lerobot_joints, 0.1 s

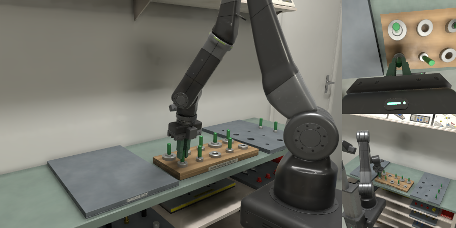R joints -24 32 114 -9 27 37, 441 80 68, 14 -2 -99, -9 -100 0, 14. Torso joints 501. Base. Camera -213 694 420, 74 -64 -23, -65 -76 0
{"j1.pos": -23.8, "j2.pos": 32.2, "j3.pos": 114.3, "j4.pos": -9.4, "j5.pos": 26.7, "j6.pos": 37.2, "grip.pos": 13, "t1.pos": 501.0, "forward.pos": 0.0, "left.pos": 0.0, "turn_left.pos": 0.0}

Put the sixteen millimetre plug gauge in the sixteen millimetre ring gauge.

{"j1.pos": -23.7, "j2.pos": 32.3, "j3.pos": 114.4, "j4.pos": -9.4, "j5.pos": 26.6, "j6.pos": 37.2, "grip.pos": 23, "t1.pos": 501.1, "forward.pos": 0.0, "left.pos": 0.0, "turn_left.pos": 0.0}
